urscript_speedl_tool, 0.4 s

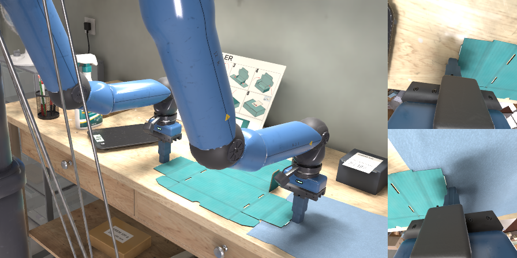R 288 584 912, 0 100 0, 76 0 -65, 0. L -64 585 1212, 0 100 1, 76 1 -65, 0. Base. Camera 597, 2 37 93, 100 -5 0

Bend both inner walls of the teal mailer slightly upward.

speedl(in_tool([0.000, -0.010, -0.003, 0.00, 0.00, 0.00]), a=5) # right
rq_move(254) # right
speedl(in_tool([0.000, 0.009, -0.003, 0.00, 0.00, 0.00]), a=5) # left
rq_move(255) # left
set_base([0.000, 0.000, 0.000])
